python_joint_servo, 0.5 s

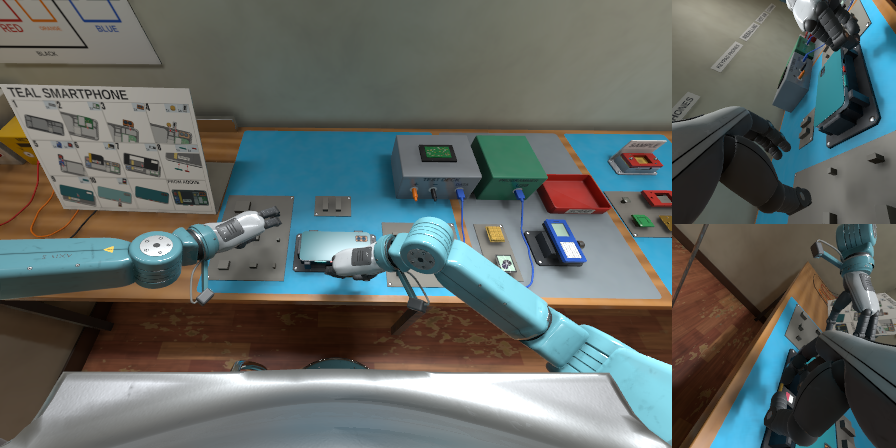R joints 22 27 -48 117 44 -66 -31, 345 -27 37, 12 4 -99, 12 99 6, 6, tips 18 32 107, 19 60 108, 6 44 65. L joints 69 63 -108 122 -29 -27 71, 439 165 79, 50 -9 -86, -46 81 -36, 51, tips 15 -14 125, 21 -80 126, 4 -80 126. Torso joints 306. Base. Head 0 58. Camera 138 0 587, 53 0 -85, 0 -100 0
right.servo_j([0.387, 0.474, -0.837, 2.038, 0.772, -1.154, -0.546])
right.gripper.move(0.006)
right.move_thumb(0.018, 0.032, 0.107)
right.move_index(0.019, 0.060, 0.108)
right.move_middle(0.006, 0.044, 0.065)
left.servo_j([1.196, 1.092, -1.886, 2.122, -0.509, -0.478, 1.246])
left.gripper.move(0.051)
left.move_thumb(0.015, -0.014, 0.125)
left.move_index(0.021, -0.080, 0.126)
left.move_middle(0.004, -0.080, 0.126)
torso.move(0.306)
base.move(0.000, 0.000, 0.000)
head.move(0.001, 1.013)

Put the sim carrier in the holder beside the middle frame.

right.servo_j([0.397, 0.449, -0.847, 1.993, 0.766, -1.137, -0.560])
right.gripper.move(0.000)
right.move_thumb(0.018, 0.034, 0.105)
right.move_index(0.019, 0.055, 0.106)
left.servo_j([1.195, 1.092, -1.885, 2.121, -0.510, -0.477, 1.247])
left.gripper.move(0.050)
left.move_index(0.021, -0.079, 0.125)
head.move(0.002, 1.010)
